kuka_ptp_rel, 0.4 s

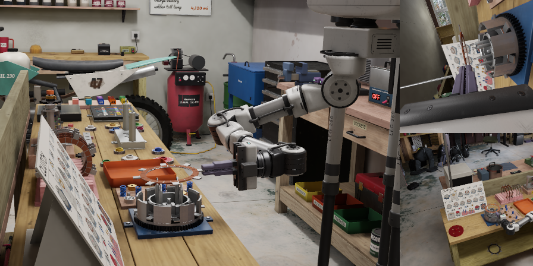R joints 39 69 -108 131 -24 -106 0, 737 132 131, 98 -20 -6, -6 1 -100, 1. Torso joints 672. Base. Camera 1329 1306 511, -43 -88 -22, -90 43 2

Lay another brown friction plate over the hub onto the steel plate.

PTP_REL {A1 0.24, A2 -0.83, A3 -1.86, A4 -1.04, A5 -1.48, A6 0.56, A7 1.17}
GRIP(0.2)
